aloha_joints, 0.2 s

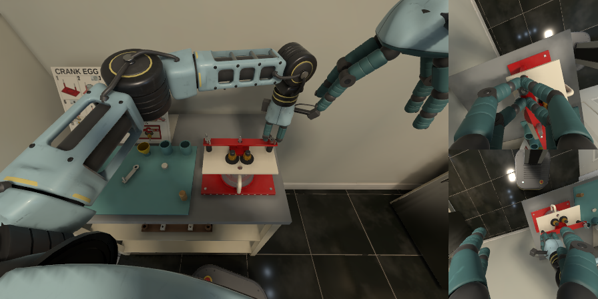R joints 152 29 -120 94 -38 95 142, 403 -120 420, 0 0 -100, 0 100 0, 112, tips 19 -66 131, 19 66 131, -19 66 131, -19 -66 131. L joints 98 8 -96 68 -80 87 -123, 521 -8 188, 0 -1 -100, -100 6 0, 0, tips 20 2 130, 19 -8 132, -19 -1 130, -19 9 132. Torso joints 731. Base. Camera 126 22 585, 60 19 -78, 30 -95 0
[1.714, 0.135, -1.684, 1.195, -1.402, 1.525, -2.154, 0.00, 0.020, 0.002, 0.130, 0.019, -0.008, 0.132, -0.019, -0.001, 0.130, -0.019, 0.009, 0.132, 2.653, 0.500, -2.099, 1.635, -0.671, 1.650, 2.482, 1.00, 0.019, -0.066, 0.131, 0.019, 0.066, 0.131, -0.019, 0.066, 0.131, -0.019, -0.066, 0.131, 0.731, 0.000, 0.000, 0.000]

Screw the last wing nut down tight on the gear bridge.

[1.710, 0.129, -1.683, 1.187, -1.404, 1.526, -2.203, 0.00, 0.018, -0.006, 0.125, 0.019, 0.010, 0.123, -0.019, 0.012, 0.123, -0.019, -0.009, 0.123, 2.652, 0.499, -2.099, 1.633, -0.671, 1.650, 2.481, 1.00, 0.019, -0.066, 0.131, 0.019, 0.066, 0.131, -0.019, 0.066, 0.131, -0.019, -0.066, 0.131, 0.731, 0.000, 0.000, 0.000]
